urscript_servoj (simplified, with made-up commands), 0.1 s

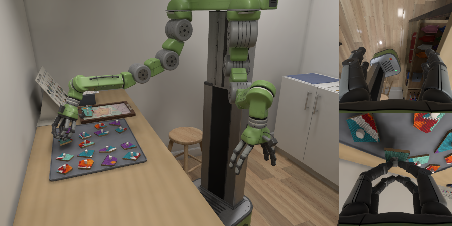R joints 11 26 34 33 37 -75 -99, 753 -260 72, 54 15 -83, -27 96 0, 8, tips 18 -12 146, 18 12 146, -18 7 145, -18 -7 144. L joints 47 -27 74 65 120 147 -127, 336 465 97, 0 0 -100, 93 -36 0, 126, tips 18 74 147, 18 -74 147, -18 -74 147, -18 74 147. Torso joints 716. Base. Camera 1063 881 601, -60 -71 -37, -76 65 -1
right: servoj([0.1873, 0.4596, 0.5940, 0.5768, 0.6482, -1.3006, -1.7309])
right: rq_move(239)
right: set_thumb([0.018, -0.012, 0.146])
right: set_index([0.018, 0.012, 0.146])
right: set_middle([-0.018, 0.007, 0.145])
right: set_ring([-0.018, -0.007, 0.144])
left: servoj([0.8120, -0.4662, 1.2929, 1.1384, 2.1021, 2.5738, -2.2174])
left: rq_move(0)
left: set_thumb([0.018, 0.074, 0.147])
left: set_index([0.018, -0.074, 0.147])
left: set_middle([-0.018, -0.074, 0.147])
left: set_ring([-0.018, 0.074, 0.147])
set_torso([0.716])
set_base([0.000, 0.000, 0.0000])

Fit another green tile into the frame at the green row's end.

right: servoj([0.1869, 0.4112, 0.6420, 0.6060, 0.6214, -1.3186, -1.6595])
right: rq_move(255)
right: set_thumb([0.018, -0.008, 0.145])
right: set_index([0.018, 0.007, 0.144])
right: set_middle([-0.018, 0.006, 0.144])
right: set_ring([-0.018, -0.006, 0.144])
left: servoj([0.8130, -0.4676, 1.2936, 1.1394, 2.1024, 2.5739, -2.2184])
set_base([0.000, 0.000, -0.0002])
